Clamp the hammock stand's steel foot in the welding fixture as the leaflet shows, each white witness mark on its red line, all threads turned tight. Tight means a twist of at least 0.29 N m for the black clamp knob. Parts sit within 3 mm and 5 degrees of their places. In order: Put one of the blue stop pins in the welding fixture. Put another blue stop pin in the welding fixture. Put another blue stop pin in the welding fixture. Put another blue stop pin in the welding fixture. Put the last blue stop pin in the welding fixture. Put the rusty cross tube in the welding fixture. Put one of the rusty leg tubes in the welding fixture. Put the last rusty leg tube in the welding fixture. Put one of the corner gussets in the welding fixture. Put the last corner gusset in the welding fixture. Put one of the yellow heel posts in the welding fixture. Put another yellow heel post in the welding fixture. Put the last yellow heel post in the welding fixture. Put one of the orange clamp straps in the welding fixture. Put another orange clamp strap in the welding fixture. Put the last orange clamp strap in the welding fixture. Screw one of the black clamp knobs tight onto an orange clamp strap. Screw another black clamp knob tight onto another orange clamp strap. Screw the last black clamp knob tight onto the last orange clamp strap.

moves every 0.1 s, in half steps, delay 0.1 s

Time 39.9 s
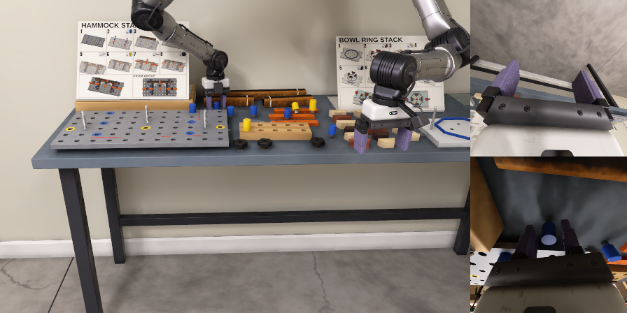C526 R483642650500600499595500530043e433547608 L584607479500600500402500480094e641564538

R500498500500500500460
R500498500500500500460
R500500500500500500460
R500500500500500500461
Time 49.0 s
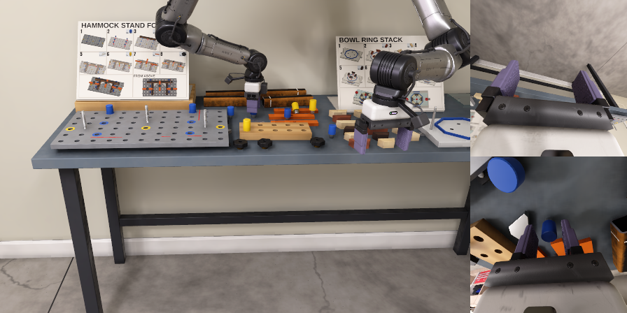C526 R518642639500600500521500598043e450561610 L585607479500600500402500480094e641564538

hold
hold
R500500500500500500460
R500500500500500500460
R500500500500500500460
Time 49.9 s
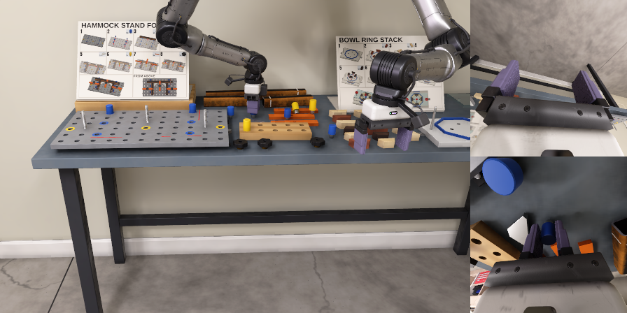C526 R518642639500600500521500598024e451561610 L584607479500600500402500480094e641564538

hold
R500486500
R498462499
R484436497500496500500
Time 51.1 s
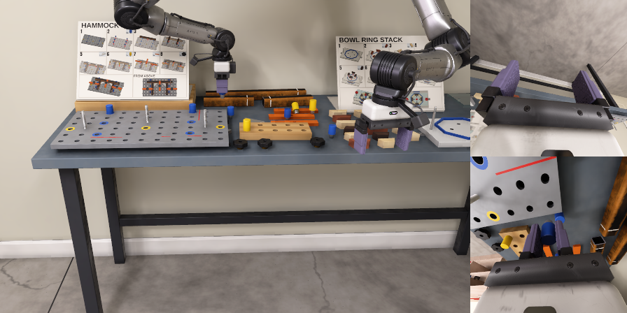C526 R484620630500600500494500600024e420541591 L584607479500600500402500480094e641564538

R394500470500476500500
R396498471500476500500
R396498471500476500500
R395500468500476500500
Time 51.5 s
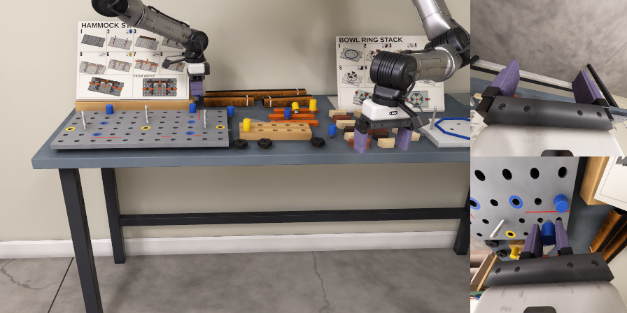C526 R464620624500600500478500597024e412533581 L584607479500600500402500480094e641564538

R395500468500476500500
R397500469499476502500
R396500471499476502500
R395500468500476500500
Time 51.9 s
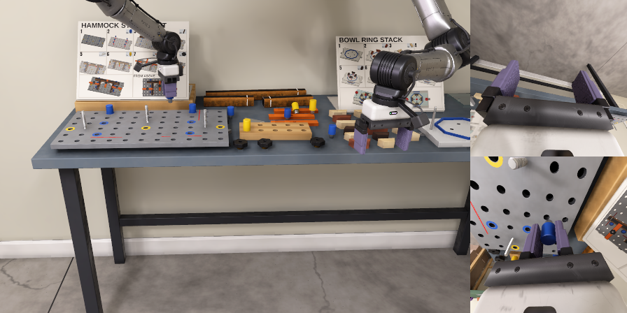C526 R438621617500600500459500591024e405519567 L584607479500600500402500480094e641564538

R395498468500476500500
R395498468500476500500
R396500471500476500500
R396504471502476501500
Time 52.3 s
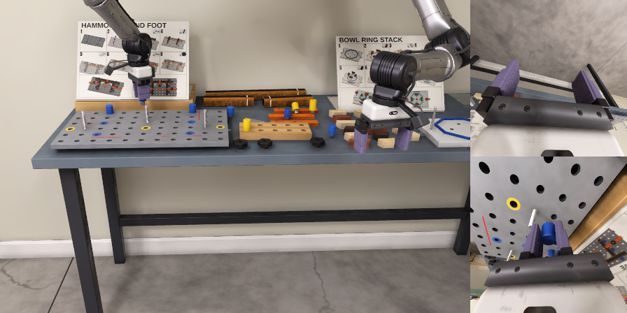C526 R415621611501600500443501582024e403511560 L584607479500600500402500480094e641564538

R396508471501476503500
R401516471499478502500
R406530474500478500500
R427540480500482500500
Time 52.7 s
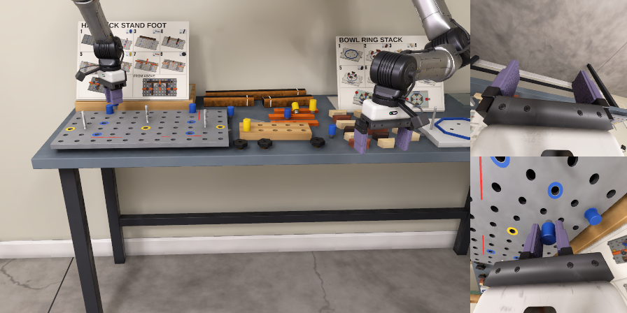C526 R394625605500600500429500571024e403511559 L584607479500600500402500480094e641564538

R458544486e508538511
R485534495499496502500
R496516498
hold
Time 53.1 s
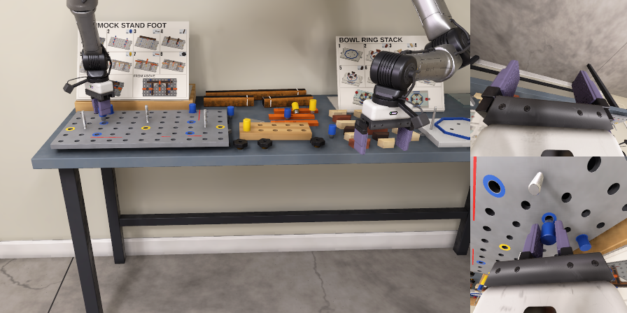C526 R388632603500600500426500567024e404517561 L585607479500600500402500480094e641564538

hold
hold
R503506499501500498500
R503514499
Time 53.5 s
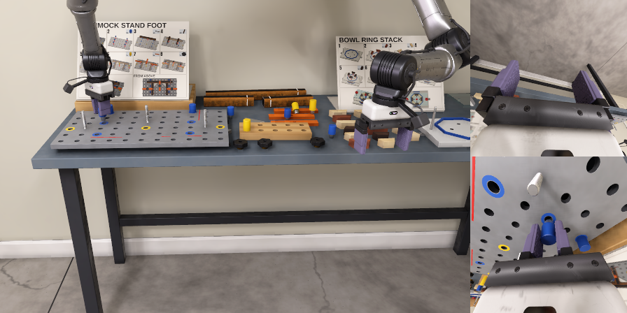C526 R388632603500600500426500567024e404517561 L584607479500600500402500480094e641564538

R503518499
R502518501
R498520499
R501524498
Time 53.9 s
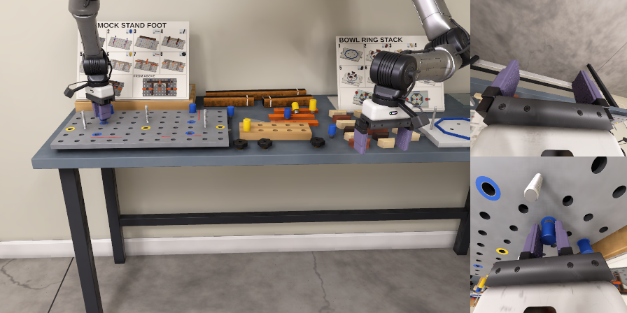C526 R388636603500600500426500567024e405521563 L584607479500600500402500480094e641564538

R500516500
hold
hold
R500502500500500500513
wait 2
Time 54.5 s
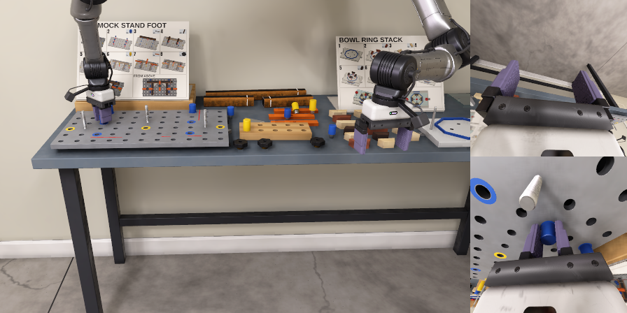C526 R388638603500600500426500567024e406522564 L584607479500600500402500480094e641564538

hold
hold
hold
R500496500
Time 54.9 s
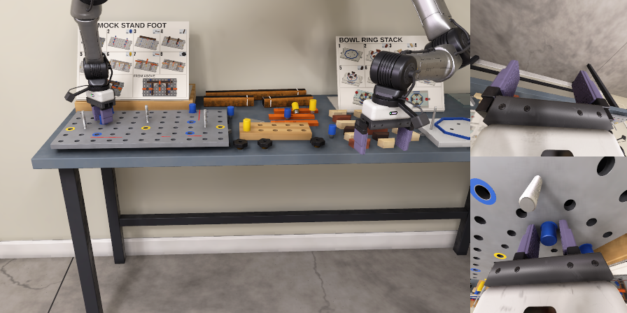C526 R388638603500600500426500567037e406522564 L584607479500600500402500480094e641564538

R500474500
R504448500500500500506
R523428498
R551428496
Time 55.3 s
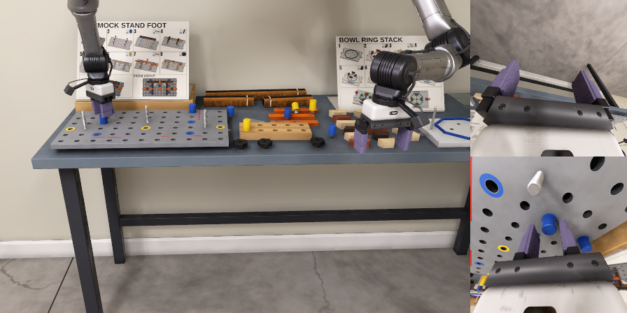C526 R390629603500600500426500567037e403514560 L584607479500600500402500480094e641564538

R580450497
R600478496
R611494497
R612500495
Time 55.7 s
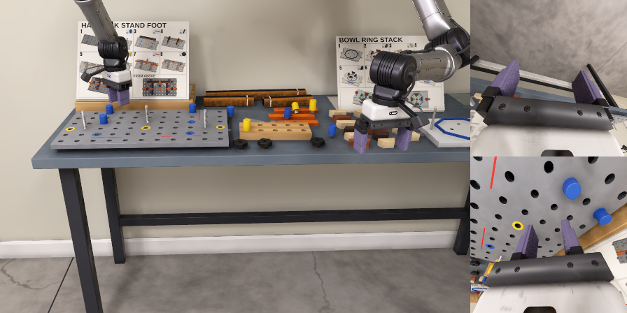C526 R407622602500600500426500567043e402508556 L584607479500600500402500480094e641564538

R612500495
R609500496
R609500496
R609502496
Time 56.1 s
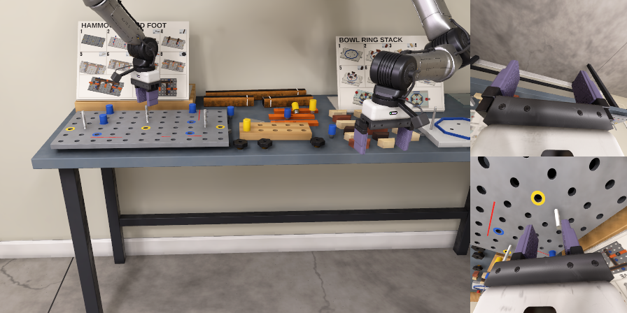C526 R434621601500600500426500567043e403513558 L584607479500600500402500480094e641564538

R610502494
R610500494
R609500496
R609500496e524566523
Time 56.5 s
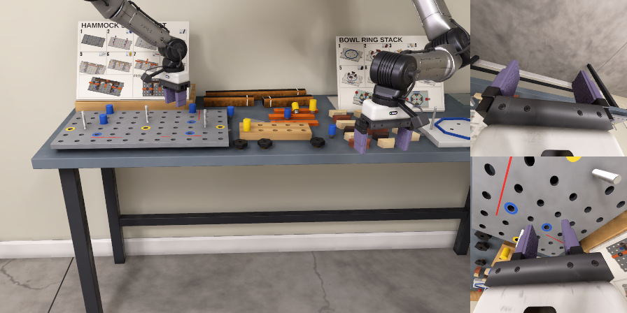C526 R454621599500600500426500567043e405520561 L584607479500600500402500480094e641564538

R610500494e531572524
R610500494e539576530
R609502496500502500500e544578533
R609500496e551582532
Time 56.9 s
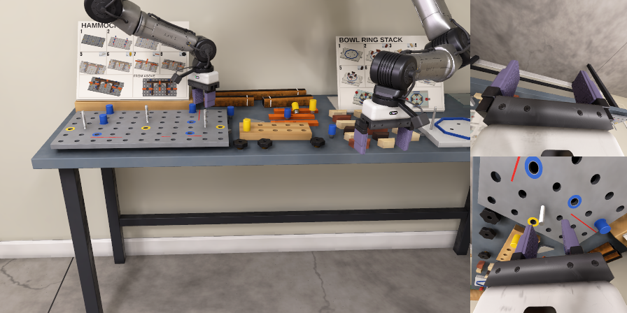C526 R481621598500600500426500567043e414539569 L584607479500600500402500480094e641564538

R610500494
R610500494
R609500496
R609500496
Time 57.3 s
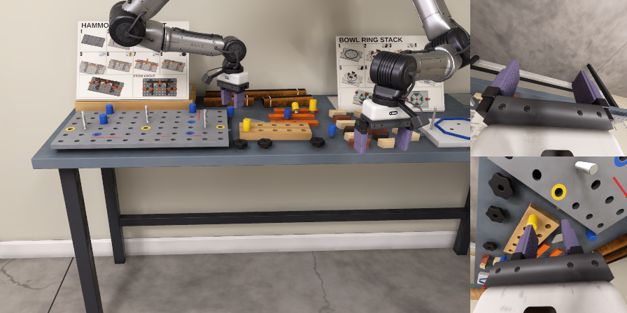C526 R505621596500600500426500568043e428557576 L584607479500600500402500480094e641564538

R609500496
R610500494
R608500493
R609500496
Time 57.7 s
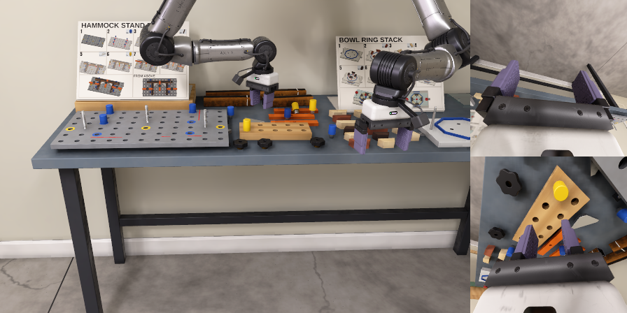C526 R529621595500600500426500568043e448571582 L584607479500600500402500480094e641564538

R609500496
R609500496
R609500496
R610500494
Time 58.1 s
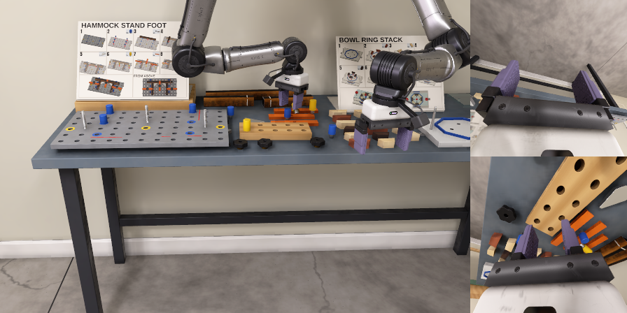C526 R552622594500600500426500568043e471580585 L584607479500600500402500480094e641564538

R608500493
R607504495
R597522497
R582540496
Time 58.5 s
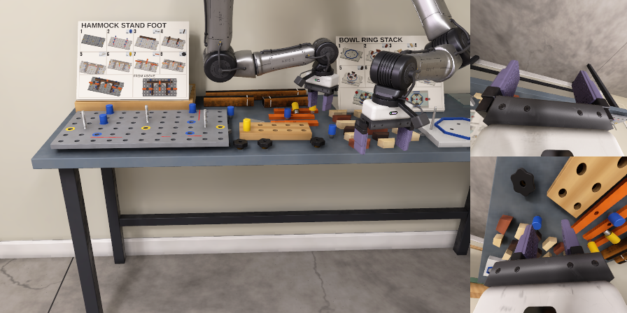C526 R575624592500600500426500568043e494583586 L585607479500600500402500480094e641564538

R551548496
R521544499
R502528501
R500510500
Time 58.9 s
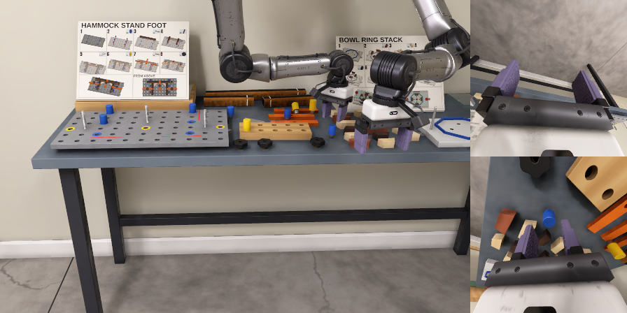C526 R582632592500600500426500568043e501583585 L584607479500600500402500480094e641564538

R500502500
hold
R497502501
R499514502
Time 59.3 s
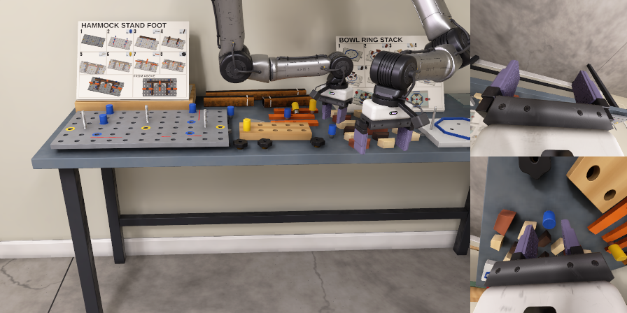C526 R582632592500600500426500568043e501583585 L584607479500600500402500480094e641564538

R501528503
R501538503
R500540500
R500530500
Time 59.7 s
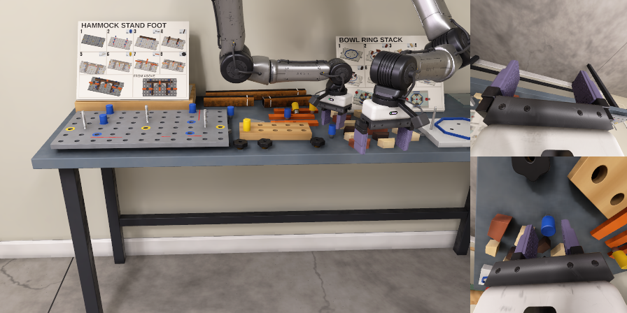C526 R582640592500600500426500568043e502583584 L584607479500600500402500480094e641564538

R500518500
R500508500
hold
hold
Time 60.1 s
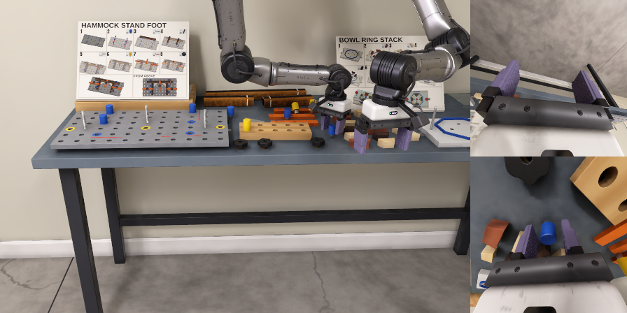C526 R582642592500600500426500568043e502583584 L584607479500600500402500480094e641564538

R500500500500500500460
R500500500500500500460
R500500500500500500460
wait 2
R500500500500500500465
hold
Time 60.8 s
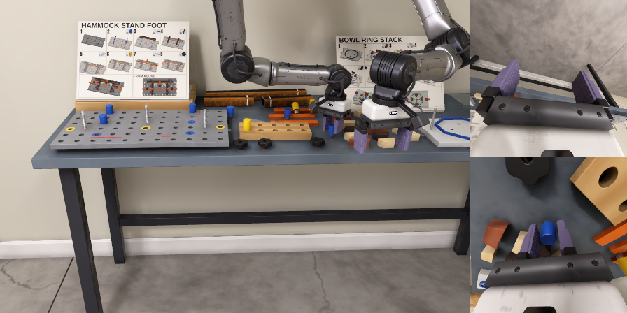C526 R582642592500600500426500568024e502583584 L584607479500600500402500480094e641564538

hold
R500486500
R500460500
R493434501
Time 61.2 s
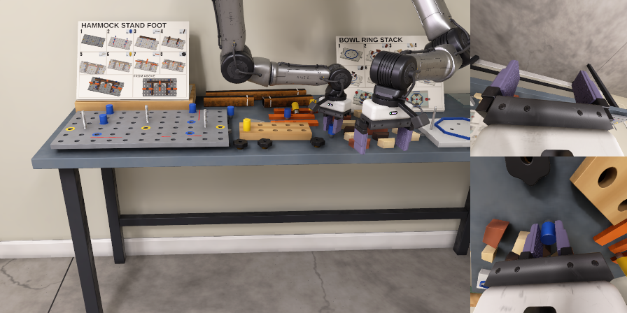C526 R582640592500600500426500568024e501583584 L584607479500600500402500480094e641564538

R480412504
R454414506
R425438508
R402466509
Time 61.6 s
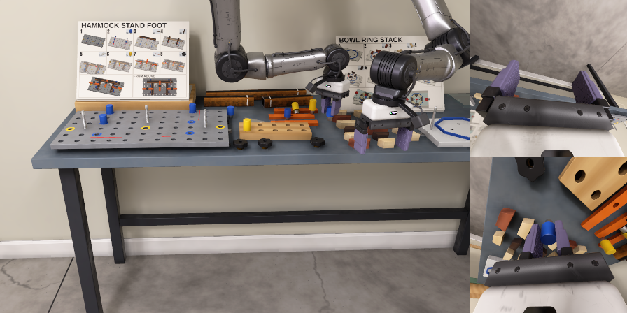C526 R576623593501600500426500568024e491583587 L585607479500600500402500480094e641564538

R391488513e397490492
R391498513e394482488
R390500510
R389502512
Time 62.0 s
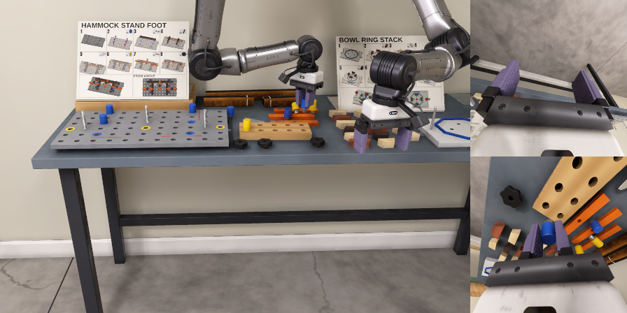C526 R553620596501600500426500568024e468579585 L584607479500600500402500480094e641564538

R388502514
R391500513
R392500511
R392500511
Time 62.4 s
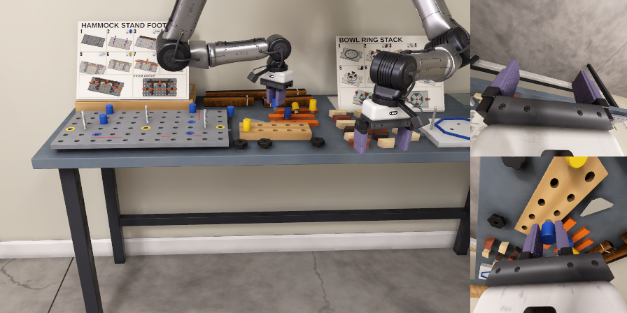C526 R532620599500600500426500568024e451572584 L584607479500600500402500480094e641564538

R389500512
R389500512
R391500513
R391500513
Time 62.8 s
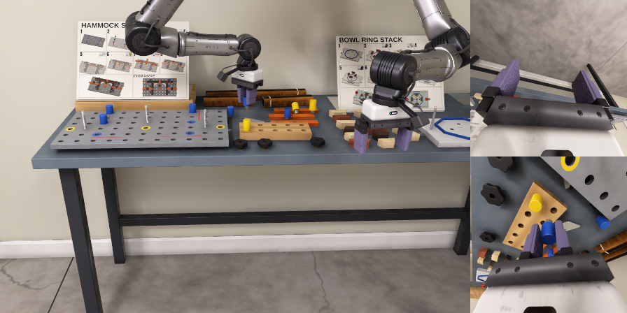C526 R505621602500600500426500568024e426554578 L584607479500600500402500480094e641564538

R389498512
R390500510e443428463
R389500512
R396512511
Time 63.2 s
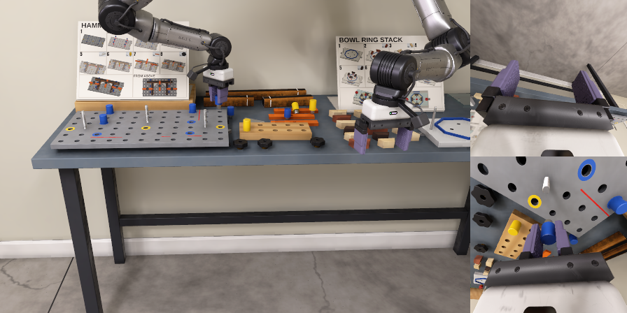C526 R481621605500600500426500568024e413538570 L584607479500600500402500480094e641564538

R405532511
R429548508
R462548504
R490536502
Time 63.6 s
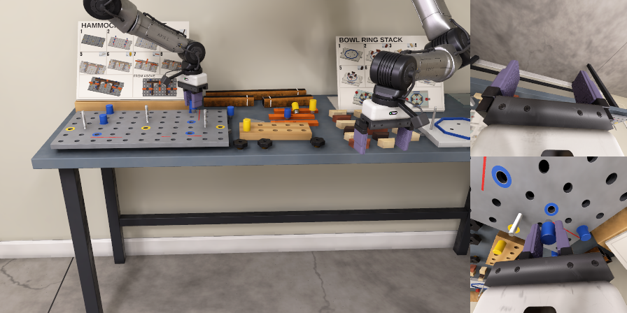C526 R464627607501600500426500568024e410533568 L584607479500600500402500480094e641564538

R500518500
hold
hold
hold
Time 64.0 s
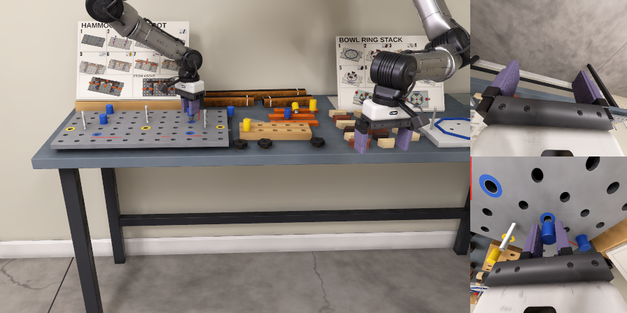C526 R463632607500600500426500568024e411535569 L584607479500600500402500480094e641564538

R501504498
R502510496499500502500
R502514496
R503516499
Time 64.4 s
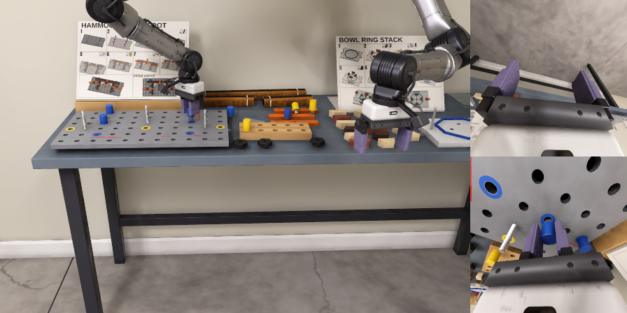C526 R463633607500600500426500568024e412536569 L584607479500600500402500480094e641564538

R500520500
R500524500
R500516500
hold
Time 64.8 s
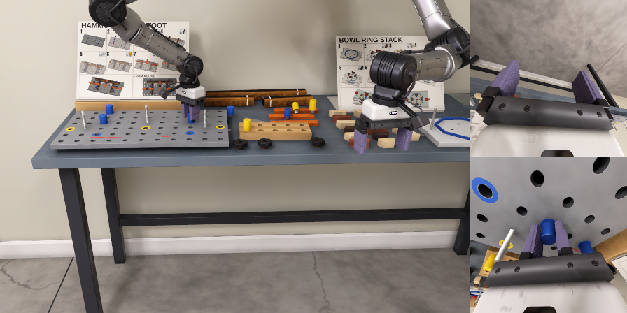C526 R463637607500600500426500568024e413538570 L584607479500600500402500480094e641564538

hold
R500500500500500500513
hold
hold
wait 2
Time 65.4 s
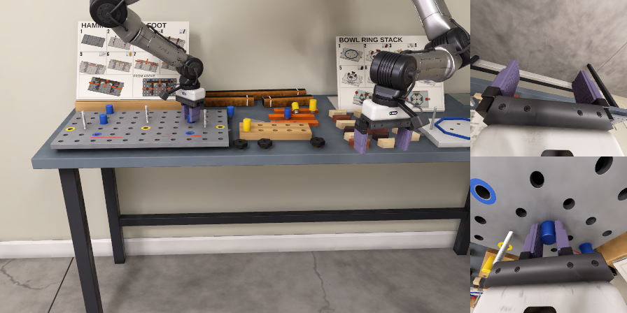C526 R463638607500600500426500568031e413538570 L584607479500600500402500480094e641564538

hold
R503490504
R506470505501504498500
R521460521500510500506
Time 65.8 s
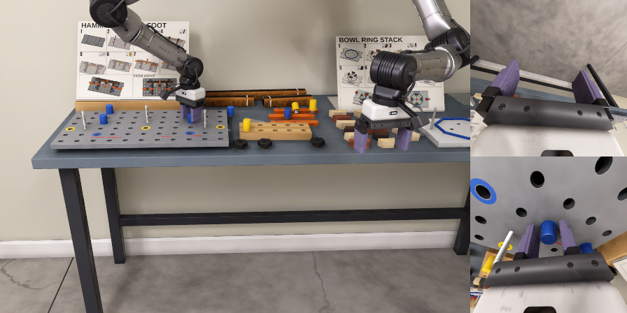C526 R463637607500600500426500568037e413538570 L584607479500600500402500480094e641564538

R542464541500520500500
R564474561500528500500
R570486566500530500500e533540559
R572494567498532499500e542542563
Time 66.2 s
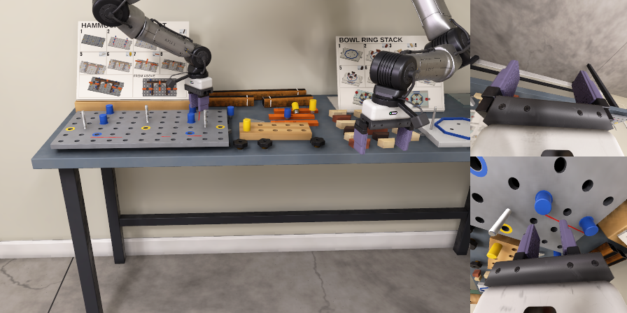C526 R474629616500600500439500579039e417542579 L584607479500600500402500480094e641564538

R572500567500532500500
R571504569500532500500
R567508564500530500500
R557510552500524500500
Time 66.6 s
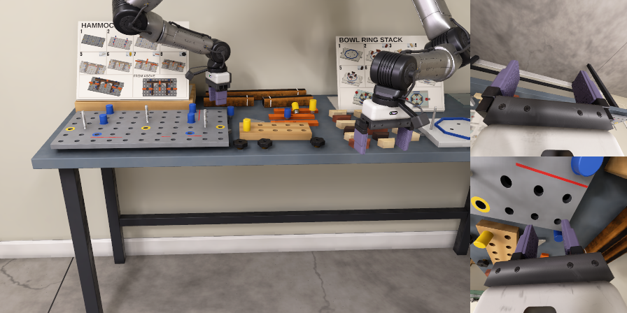C526 R489630631500600500459500591043e427549595 L584607479500600500402500480094e641564538

R539516535500516500500
R520516519500510500500
R505508507
hold
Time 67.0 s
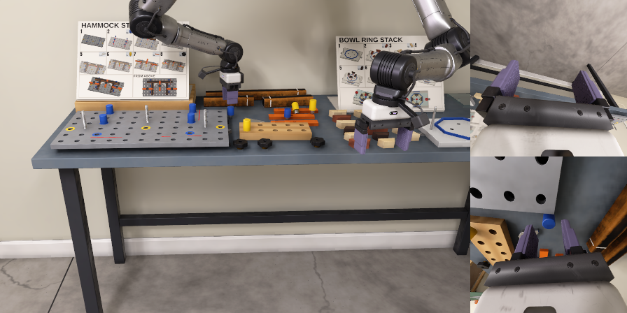C526 R497633637500600500470500595043e433552600 L585607479500600500402500480094e641564538

hold
hold
R501514498
R504528497
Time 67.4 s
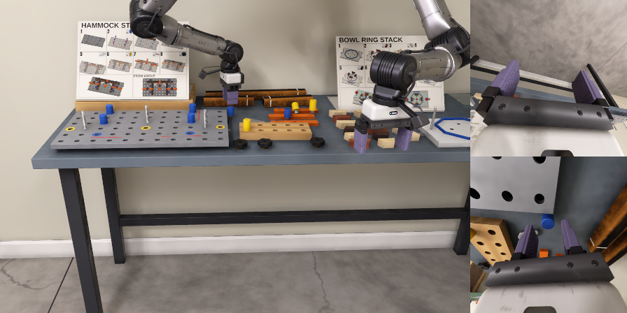C526 R496634638500600500470500595043e433552600 L584607479500600500402500480094e641564538

R504538497
R501542498
R500532500
R500518500
